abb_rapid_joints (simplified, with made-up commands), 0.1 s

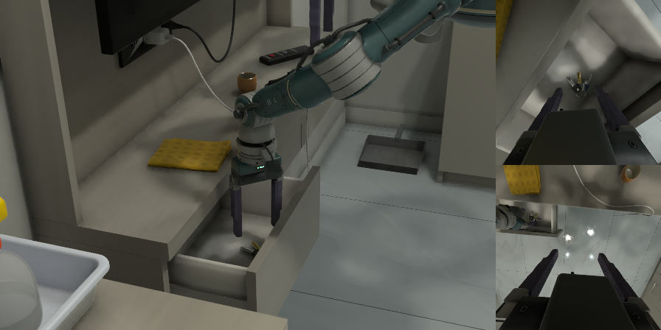R joints 94 7 -83 94 -86 97 -92, 295 17 349, 0 0 -100, 0 -100 0, 80. L joints 49 42 -84 70 66 -60 -12, 343 265 57, 1 2 -100, -71 -71 -2, 64. Torso joints 530. Camera -57 1306 762, 33 -82 -46, -93 -35 -3
T_ROB_R: MoveAbsJ [93.8,6.7,-83.5,93.9,-85.8,96.7,-92.2], v10, fine, tool0;
T_ROB_R: g_MoveTo 80.0;
T_ROB_L: MoveAbsJ [49.3,42.0,-84.4,69.8,66.0,-59.5,-11.9], v10, fine, tool0;
T_ROB_L: g_MoveTo 64.0;
Set_torso [529.7];

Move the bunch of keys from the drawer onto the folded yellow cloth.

T_ROB_R: MoveAbsJ [93.8,6.7,-83.5,94.0,-85.7,96.7,-92.2], v10, fine, tool0;
T_ROB_L: MoveAbsJ [47.3,40.2,-84.2,63.9,66.9,-56.2,-15.7], v300, fine, tool0;
T_ROB_L: g_MoveTo 50.0;
